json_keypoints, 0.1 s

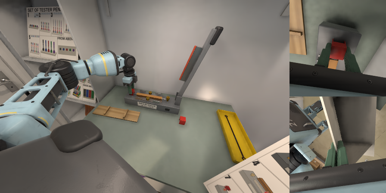R 352 -312 281, -41 28 -87, 72 -49 -50, 3. L 560 454 90, 2 -2 -100, 94 34 1, 30. Base. Head 37 39. Camera 172 50 485, 62 46 -63, 60 -80 0
{"right": {"points": [401.5, -345.6, 384.6, 343.7, -306.5, 286.3, 360.0, -317.6, 275.0]}, "left": {"points": [557.6, 455.7, 209.9, 583.2, 462.4, 90.2, 536.1, 445.3, 89.7]}, "base": [0.0, 0.0, 0.000], "head": [0.641, 0.681]}

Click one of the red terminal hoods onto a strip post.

{"right": {"points": [402.6, -345.0, 385.7, 345.2, -306.3, 287.1, 359.7, -316.2, 276.8]}, "left": {"points": [558.4, 456.8, 196.4, 569.4, 458.7, 76.5, 550.5, 451.8, 76.4]}, "head": [0.640, 0.680]}
